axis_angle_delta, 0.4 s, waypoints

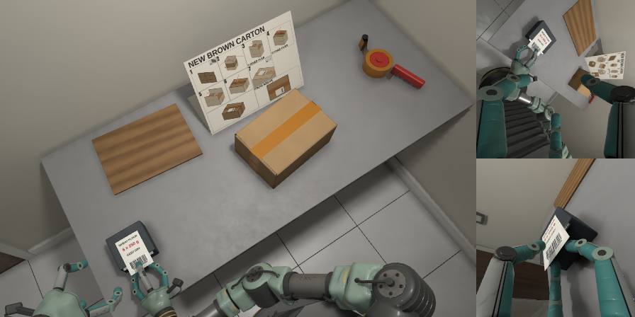R 640 -11 76, 85 -49 -20, -18 10 -98, 37, tips 0 -27 146, 23 13 146, -23 13 147. L 612 69 426, 9 -54 -84, 73 -53 42, 88, tips 0 52 146, 45 -26 147, -45 -26 147. Base. Camera 314 -13 1252, 19 -35 -92, -88 -47 0

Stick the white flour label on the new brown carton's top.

right position: 0.2 -0.1 0.0; rotation: 0.37 0.62 0.69 0.1; gripper: 2.9; thumb: 0.0 0.4 0.0; index: -0.3 -0.2 0.0; middle: 0.4 -0.2 0.0
left position: 0.0 0.0 0.0; rotation: 0.87 -0.49 0.05 0.1; gripper: 8.9; thumb: 0.0 0.0 0.0; index: 0.0 0.0 0.0; middle: 0.0 0.0 0.0
base: 0.0 0.0 0.0
